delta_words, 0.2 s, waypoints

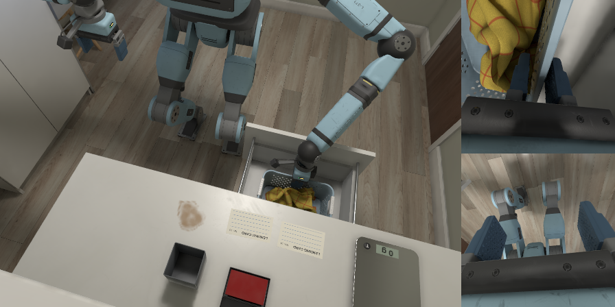R -326 582 674, 0 100 0, -96 0 26, 94. L 278 1010 488, -4 99 -14, 26 14 95, 23. Camera 1659, 3 86 51, 100 -3 0

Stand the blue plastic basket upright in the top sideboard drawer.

R right 0 L right 0 tipaway 0 open 7
